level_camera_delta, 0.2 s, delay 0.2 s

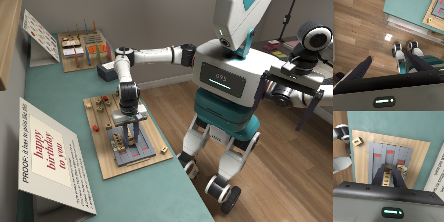R -118 715 669, 0 100 0, -92 0 -40, 29. L 366 444 538, 0 100 0, -77 0 64, 128. Base. Camera 779, 3 63 77, 100 -5 0

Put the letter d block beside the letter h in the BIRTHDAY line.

R500519500500500500471 L500500500 B500500500
